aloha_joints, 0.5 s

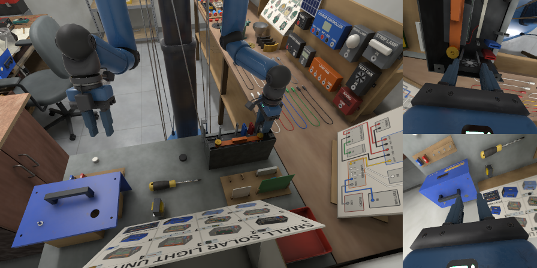R joints 10 -1 132 0 -108 0, 453 -281 317, 37 -7 -93, 18 98 0, 33. L joints 11 -9 108 0 -99 79, 375 270 135, 0 0 -100, -100 1 0, 49. Torso joints 845. Base. Camera 861 -76 726, -63 12 -76, 20 98 -1
[0.184, -0.157, 1.887, 0.001, -1.727, 1.382, 0.52, 0.173, -0.020, 2.299, -0.001, -1.893, 0.006, 0.35, 0.845, 0.000, 0.000, 0.000]

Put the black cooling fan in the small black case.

[0.184, -0.157, 1.887, 0.001, -1.728, 1.382, 0.63, 0.173, -0.020, 2.299, -0.001, -1.893, 0.006, 0.35, 0.845, 0.000, 0.000, 0.000]
